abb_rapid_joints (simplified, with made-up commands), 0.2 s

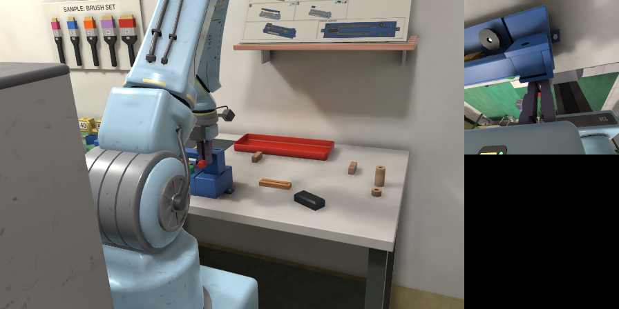R joints -2 38 24 111 -36 41 -149, 512 157 101, 0 0 -100, 0 -100 0, 6. Torso joints 528. Base. Camera -285 -308 454, 84 42 -35, 43 -90 -5
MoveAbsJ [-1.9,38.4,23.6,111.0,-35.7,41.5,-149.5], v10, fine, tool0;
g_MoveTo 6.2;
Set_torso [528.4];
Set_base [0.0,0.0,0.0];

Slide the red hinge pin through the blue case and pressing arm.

MoveAbsJ [-1.8,38.9,23.6,109.9,-35.8,42.2,-150.0], v30, fine, tool0;
g_MoveTo 0.3;
Set_base [0.0,-0.1,0.0];
